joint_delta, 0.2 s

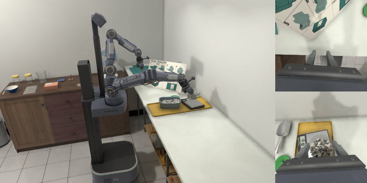R joints 21 61 39 65 -74 41 29, 736 -218 116, 57 6 -82, 10 -99 0, 80. L joints -7 7 -14 120 -25 43 8, 390 280 180, 17 0 -99, 0 -100 0, 36. Torso joints 579. Base. Camera 47 -1743 935, 12 90 -43, 99 -16 -4

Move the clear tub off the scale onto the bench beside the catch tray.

R536422479623472470598499 L500499500500500501500500 B500500500
